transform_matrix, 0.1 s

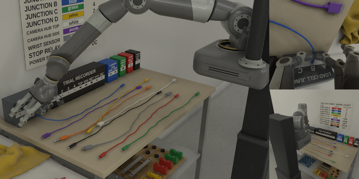R 729 454 45, 40 21 -89, -6 98 21, 0, tips 0 -12 158, 30 96 176, 0 9 159, -30 95 176. Base. Camera -386 1324 761, 52 -76 -40, -82 -58 3
matrix: -0.916 -0.056 0.398 0.729 0.033 0.976 0.214 0.454 -0.401 0.210 -0.892 0.045; gripper: 0.000; thumb: 0.000 -0.012 0.158; index: 0.030 0.096 0.176; middle: 0.000 0.009 0.159; ring: -0.030 0.095 0.176
base: 0.000 0.000 0.000

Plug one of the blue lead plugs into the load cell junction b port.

matrix: -0.912 -0.060 0.406 0.741 0.032 0.976 0.216 0.454 -0.409 0.210 -0.888 0.048; thumb: 0.000 0.003 0.148; index: 0.030 0.095 0.176; middle: 0.000 -0.015 0.143
base: 0.000 0.000 -0.001
